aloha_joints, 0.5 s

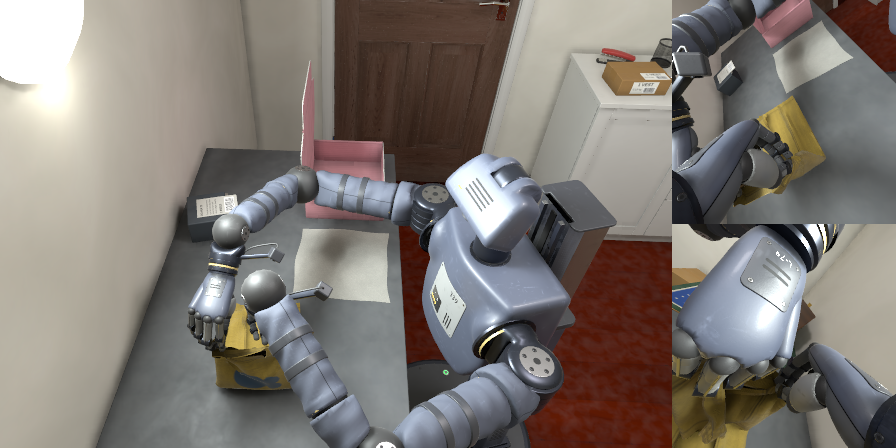R joints 89 33 -70 88 99 -54 -12, 598 -11 980, 14 29 -95, 40 86 32, 0, tips 15 44 122, 21 55 125, 4 55 125, -13 50 122, -28 52 109. L joints 98 20 -72 87 105 -92 -24, 485 13 981, 3 28 -96, 8 96 28, 0, tips 17 -44 123, 21 -57 126, 4 -55 125, -12 -51 122, -28 -53 109. Torso joints 531. Base. Camera 520 597 1879, -18 -69 -70, -97 24 1
[1.716, 0.346, -1.254, 1.514, 1.841, -1.613, -0.413, 0.00, 0.017, -0.044, 0.123, 0.021, -0.057, 0.126, 0.004, -0.055, 0.125, -0.012, -0.051, 0.122, -0.028, -0.053, 0.109, 1.545, 0.583, -1.225, 1.544, 1.721, -0.941, -0.211, 0.00, 0.015, 0.044, 0.122, 0.021, 0.055, 0.125, 0.004, 0.055, 0.125, -0.013, 0.050, 0.122, -0.028, 0.052, 0.109, 0.531, 0.000, 0.000, 0.000]

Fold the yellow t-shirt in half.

[1.713, 0.349, -1.254, 1.485, 1.842, -1.624, -0.433, 0.00, 0.017, -0.058, 0.116, 0.020, -0.047, 0.121, 0.004, -0.050, 0.123, -0.012, -0.051, 0.122, -0.028, -0.053, 0.109, 1.538, 0.554, -1.217, 1.499, 1.737, -0.943, -0.250, 0.01, 0.017, 0.056, 0.117, 0.020, 0.045, 0.121, 0.004, 0.050, 0.123, -0.013, 0.050, 0.122, -0.028, 0.052, 0.109, 0.531, -0.005, 0.000, -0.016]
